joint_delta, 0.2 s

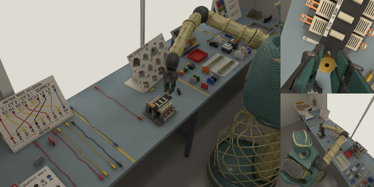R joints 105 11 78 99 -77 -79 -168, 651 180 165, 0 0 -100, 96 -29 0, 24. Torso joints 631. Base. Camera 400 1469 1298, 25 -70 -67, -94 -33 0

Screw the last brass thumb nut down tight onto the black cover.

R495496497496494506501494 B500500500
